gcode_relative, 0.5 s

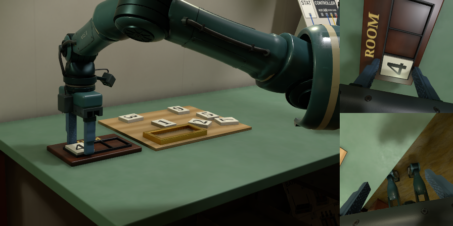R 416 4 280, 0 0 -100, 0 -100 0, 110. L 221 661 31, -1 0 -100, -77 -64 1, 66. Base. Camera -773 468 385, 96 0 -27, 1 -100 5

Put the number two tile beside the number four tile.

T2 G91 G1 X29.3 Y-31.5 Z35.7 A0.1 B-0.1 C2.4 S65.8
